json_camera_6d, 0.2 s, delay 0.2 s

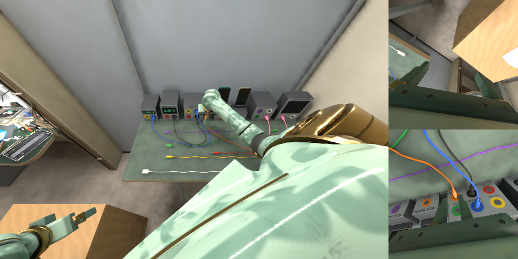R 76 -81 784, -1 25 97, -100 0 0, 25. L -398 300 422, -19 29 94, -88 38 -29, 110. Base. Head -40 51. Camera 661, 0 -63 -78
{"right": {"position": [0.076, -0.081, 0.784], "rotation": [-0.004, 0.968, -0.250, -1.000, -0.005, -0.004], "gripper": 0.025}, "left": {"position": [-0.398, 0.300, 0.422], "rotation": [0.441, 0.879, -0.182, -0.878, 0.379, -0.293], "gripper": 0.110}, "base": [0.000, 0.000, 0.000], "head": [-0.691, 0.894]}

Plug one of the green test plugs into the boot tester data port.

{"right": {"position": [0.159, -0.076, 0.748], "rotation": [-0.215, 0.947, -0.238, -0.972, -0.185, 0.145], "gripper": 0.025}, "left": {"position": [-0.398, 0.300, 0.422], "rotation": [0.440, 0.879, -0.181, -0.878, 0.379, -0.293], "gripper": 0.110}, "base": [0.000, 0.000, 0.000], "head": [-0.690, 0.894]}
